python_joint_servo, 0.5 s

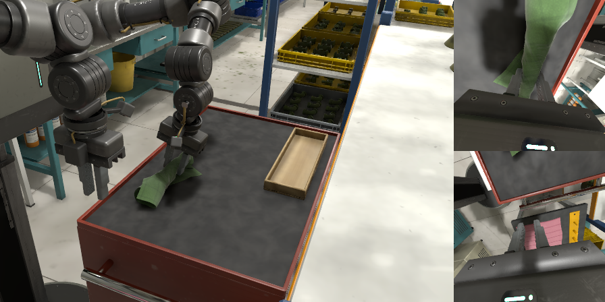R joints 124 17 -111 116 -66 24 96, 451 -114 144, 1 0 -100, 100 4 1, 20. L joints 108 23 -117 111 -67 23 88, 435 181 25, -26 0 -97, -97 -5 26, 29. Torso joints 771. Base. Camera 905 -576 596, -34 79 -51, 90 42 5
right.servo_j([2.162, 0.289, -1.931, 2.029, -1.160, 0.420, 1.683])
right.gripper.move(0.020)
left.servo_j([1.885, 0.407, -2.048, 1.936, -1.168, 0.407, 1.533])
left.gripper.move(0.029)
torso.move(0.771)
base.move(0.000, 0.000, 0.000)

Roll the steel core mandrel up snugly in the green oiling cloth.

right.servo_j([2.161, 0.286, -1.932, 2.021, -1.161, 0.424, 1.677])
left.servo_j([1.831, 0.269, -2.186, 1.557, -1.249, 0.868, 1.202])
left.gripper.move(0.044)
